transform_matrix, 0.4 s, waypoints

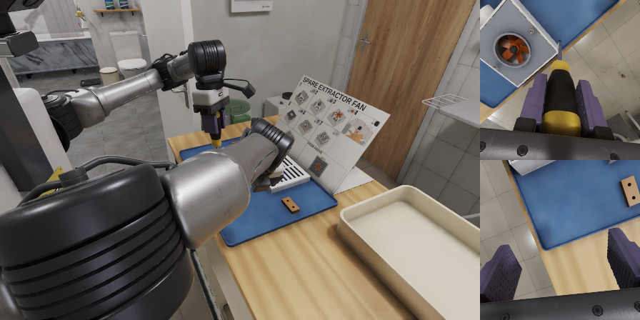R 530 46 204, -7 50 -86, 99 14 0, 94. L 450 204 268, 6 -12 -99, -52 -85 7, 29. Base. Camera 456 -429 598, 8 82 -57, 100 -10 1
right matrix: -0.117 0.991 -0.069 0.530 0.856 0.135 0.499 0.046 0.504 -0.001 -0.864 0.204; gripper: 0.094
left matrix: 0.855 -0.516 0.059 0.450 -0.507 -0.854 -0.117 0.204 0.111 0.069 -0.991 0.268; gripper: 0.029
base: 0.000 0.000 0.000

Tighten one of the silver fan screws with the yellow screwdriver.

right matrix: -0.118 0.991 -0.070 0.530 0.855 0.137 0.500 0.046 0.504 -0.001 -0.863 0.203
left matrix: 0.988 0.153 0.010 0.444 0.153 -0.988 -0.008 0.225 0.009 0.009 -1.000 0.267; gripper: 0.001
